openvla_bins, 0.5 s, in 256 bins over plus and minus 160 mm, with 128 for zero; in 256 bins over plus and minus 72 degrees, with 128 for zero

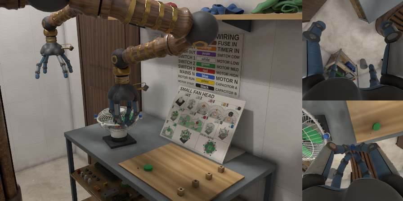R -119 96 1249, 2 96 28, -36 27 -90, 17, tips 0 -21 178, 21 2 178, 0 16 176, -16 0 175. L -569 -163 1662, 1 96 28, 77 17 -62, 195, tips 0 110 179, 110 0 179, 0 -110 179, -110 0 179. Base. Camera 634, -1 -96 -28

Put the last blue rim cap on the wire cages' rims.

50 115 184 127 84 115 3 128 128 128 128 128 128 128 128 128 128 128 128 127 128 128 128 128 128 255 128 128 128 128 128 128 128 128 128 128 128 128 128 128 128
